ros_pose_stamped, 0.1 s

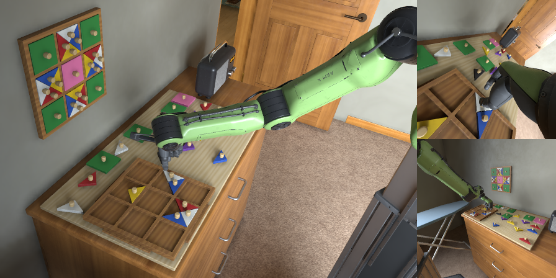R 388 -529 76, 0 0 -100, -65 -76 0, 13, tips 15 27 124, 16 66 126, 6 43 74, -10 40 66. Base. Camera 784 175 802, -48 -63 -61, -84 53 11
pose: {position: {x: 0.3878, y: -0.5289, z: 0.0762}, orientation: {x: -0.938, y: 0.347, z: 0.001, w: 0.000}}
gripper: {position: 0.0127}
thumb: {thumb_x: 0.0152, thumb_y: 0.0272, thumb_z: 0.1242}
index: {index_x: 0.0156, index_y: 0.0665, index_z: 0.1258}
middle: {middle_x: 0.0059, middle_y: 0.0433, middle_z: 0.0739}
ring: {ring_x: -0.0102, ring_y: 0.0400, ring_z: 0.0656}
base: {forward: 0.0000, left: 0.0000, turn_left: 0.000}

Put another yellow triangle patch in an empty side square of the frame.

pose: {position: {x: 0.3927, y: -0.5413, z: 0.0760}, orientation: {x: -0.962, y: 0.272, z: 0.001, w: 0.000}}
gripper: {position: 0.0132}
thumb: {thumb_x: 0.0152, thumb_y: 0.0271, thumb_z: 0.1242}
index: {index_x: 0.0155, index_y: 0.0664, index_z: 0.1258}
middle: {middle_x: 0.0058, middle_y: 0.0433, middle_z: 0.0741}
ring: {ring_x: -0.0102, ring_y: 0.0401, ring_z: 0.0651}
